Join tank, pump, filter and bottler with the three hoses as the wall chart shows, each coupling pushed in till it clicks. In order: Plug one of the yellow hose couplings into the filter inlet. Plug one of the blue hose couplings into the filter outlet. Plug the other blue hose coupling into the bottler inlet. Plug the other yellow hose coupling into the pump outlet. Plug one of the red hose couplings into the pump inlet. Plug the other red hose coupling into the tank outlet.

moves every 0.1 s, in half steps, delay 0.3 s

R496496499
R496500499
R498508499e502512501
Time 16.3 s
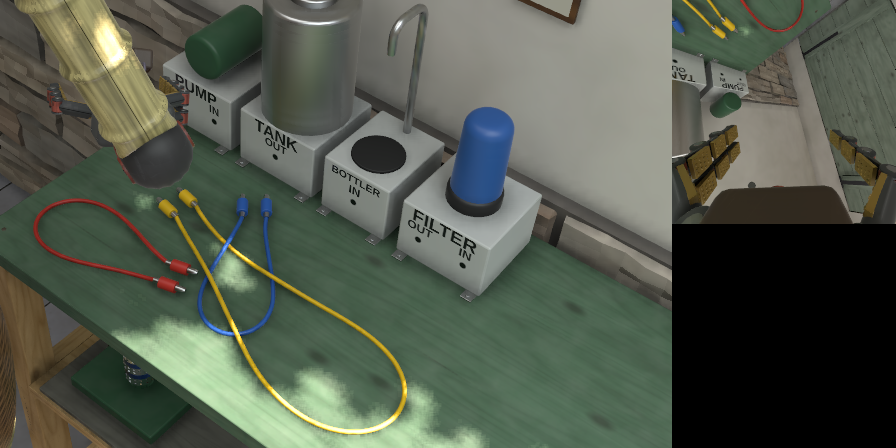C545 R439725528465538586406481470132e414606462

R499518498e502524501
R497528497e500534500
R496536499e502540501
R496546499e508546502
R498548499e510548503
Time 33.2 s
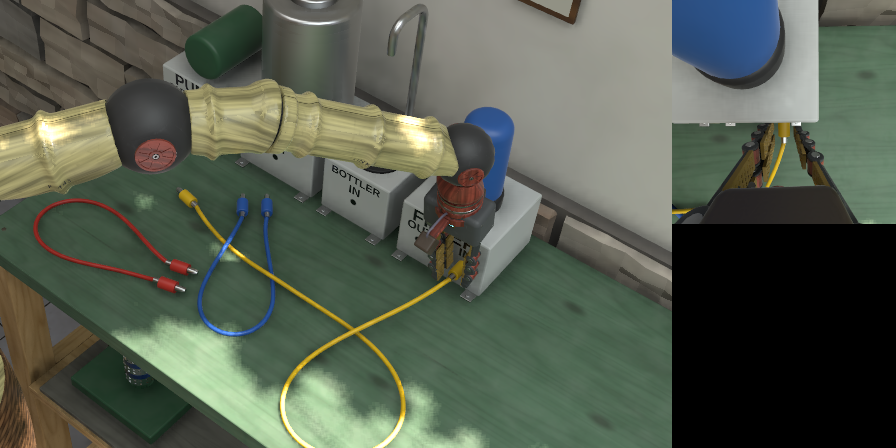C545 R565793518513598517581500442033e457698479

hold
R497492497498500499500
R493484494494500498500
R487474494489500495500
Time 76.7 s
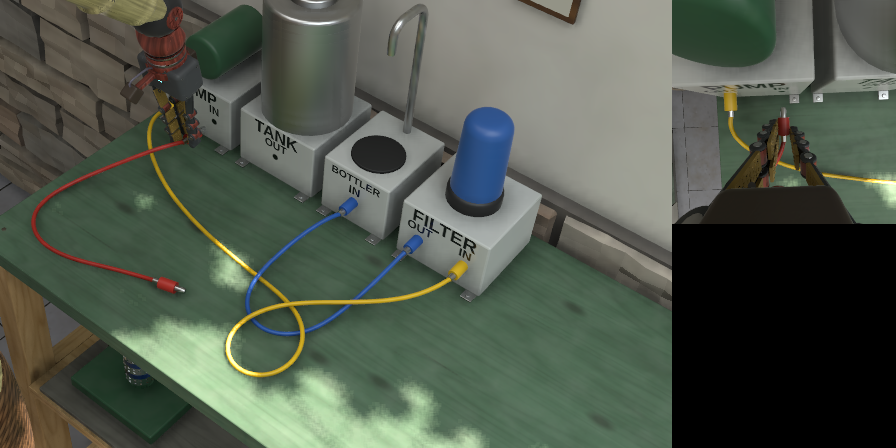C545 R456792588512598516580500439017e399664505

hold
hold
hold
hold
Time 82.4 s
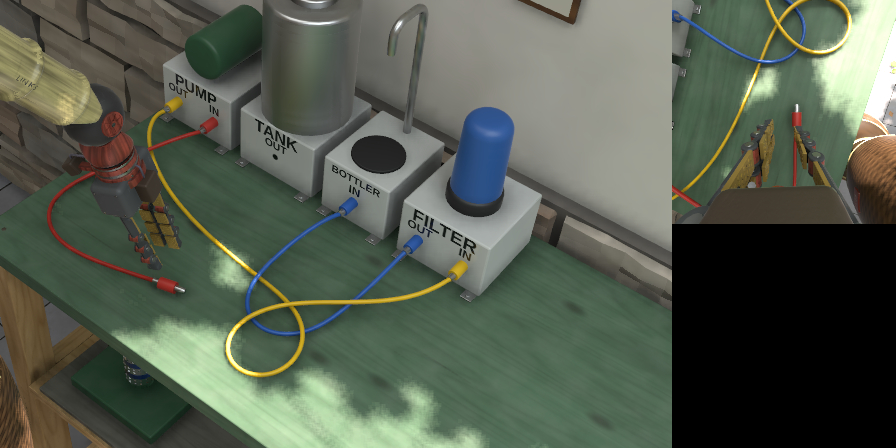C545 R452792519524597504466512407032e379651467

hold
hold
hold
hold
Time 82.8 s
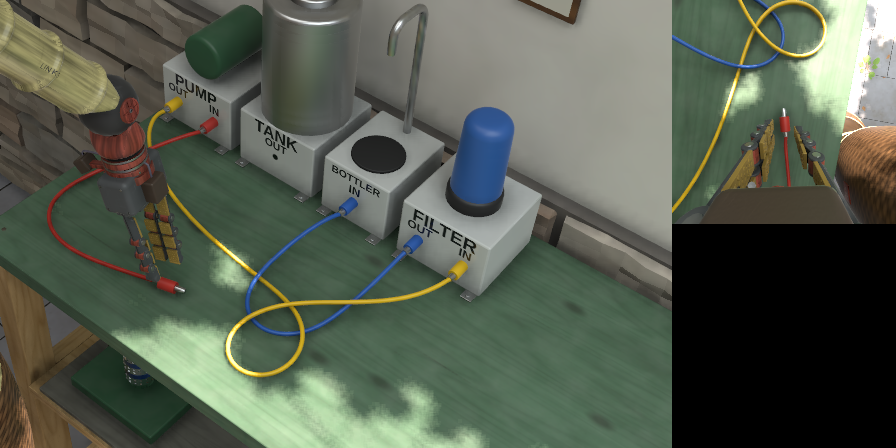C545 R453794517521597491459500409032e384652472

hold
hold
hold
hold
R499502498499498502500
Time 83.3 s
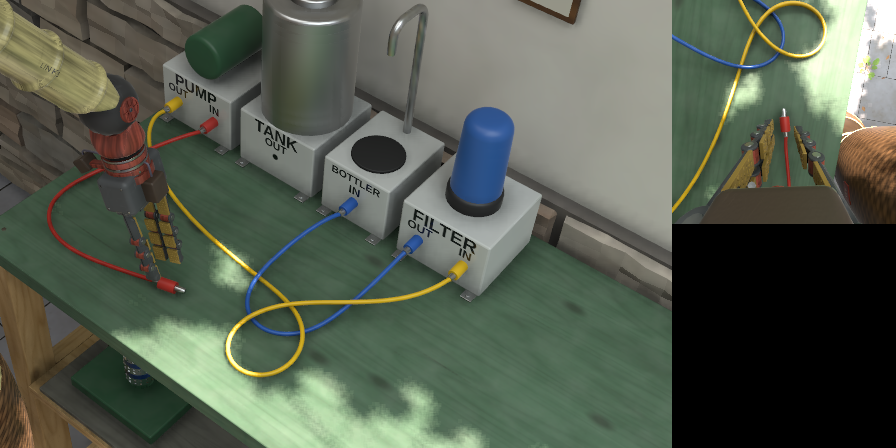C545 R453794517521597491459500409032e384653472

R497508497499494502500
R497518495500492500500
R497526495500492500500
R497530497
R498528499
R498520499
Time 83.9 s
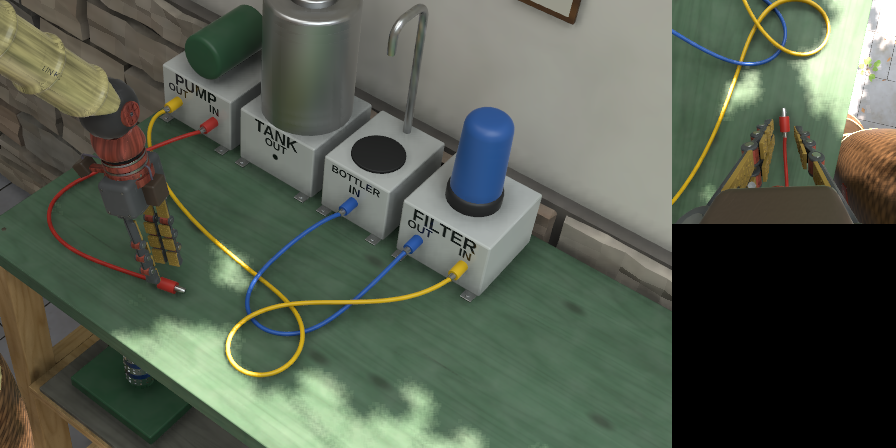C545 R453796516521597491462500407032e385653473

R499510498
R499504498
hold
hold
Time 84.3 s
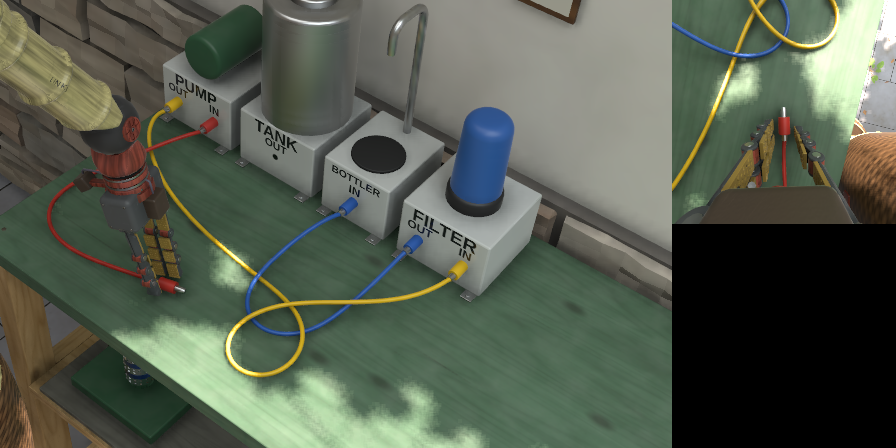C545 R453802516521597491464499407032e388655476

R497502497500500500468
hold
R497502495
hold
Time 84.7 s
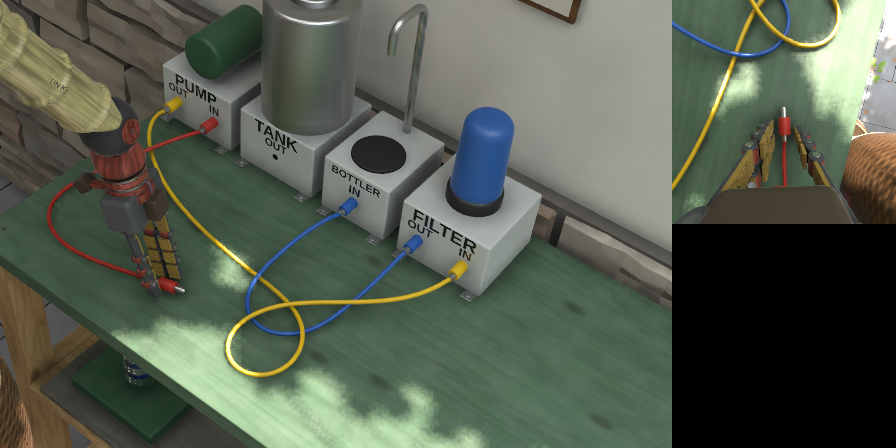C545 R453802516521598492464500407032e388655476

hold
hold
hold
hold
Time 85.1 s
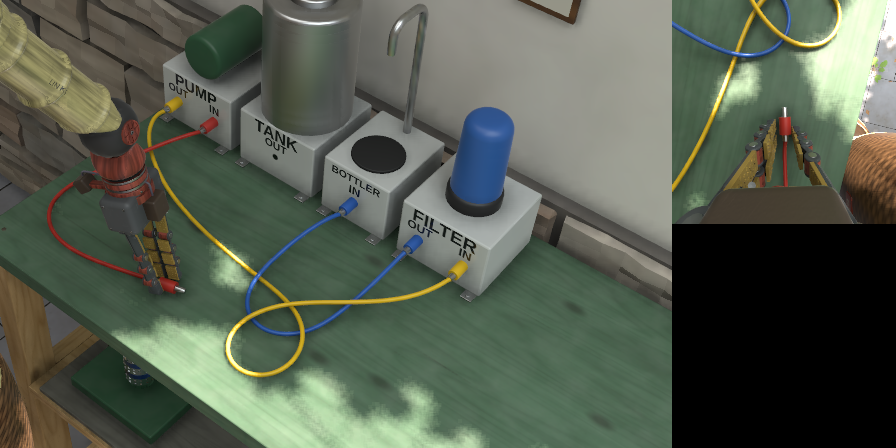C545 R453803517521598493464501407021e388655476

hold
hold
R497492497
R499482498
